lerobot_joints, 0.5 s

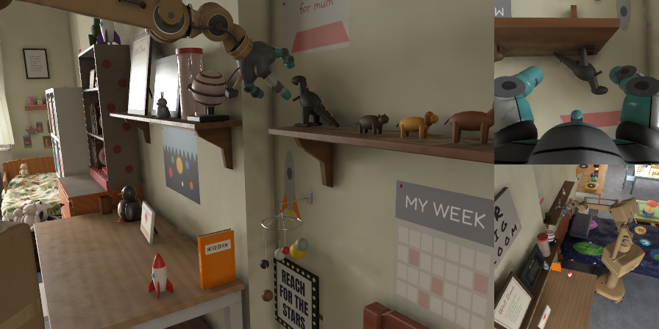R joints -33 33 101 22 41 -85, 671 471 1411, 51 61 -61, -43 79 43, 99, tips 0 -60 120, 52 30 120, -52 30 120. Torso joints 310. Camera 838 -496 1391, -25 95 -18, 97 24 -4
{"j1.pos": -32.5, "j2.pos": 33.2, "j3.pos": 101.4, "j4.pos": 21.7, "j5.pos": 40.6, "j6.pos": -84.8, "grip.pos": 75, "thumb_x.pos": 0.0, "thumb_y.pos": -60.1, "thumb_z.pos": 119.6, "index_x.pos": 51.9, "index_y.pos": 30.0, "index_z.pos": 119.7, "middle_x.pos": -51.8, "middle_y.pos": 29.9, "middle_z.pos": 119.7, "t1.pos": 309.6}

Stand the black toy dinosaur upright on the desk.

{"j1.pos": -34.1, "j2.pos": 46.4, "j3.pos": 97.3, "j4.pos": 21.1, "j5.pos": 40.1, "j6.pos": -83.3, "grip.pos": 75, "thumb_x.pos": 0.0, "thumb_y.pos": -60.4, "thumb_z.pos": 119.4, "index_x.pos": 52.2, "index_y.pos": 30.1, "index_z.pos": 119.6, "middle_x.pos": -52.2, "middle_y.pos": 30.1, "middle_z.pos": 119.7, "t1.pos": 309.6}
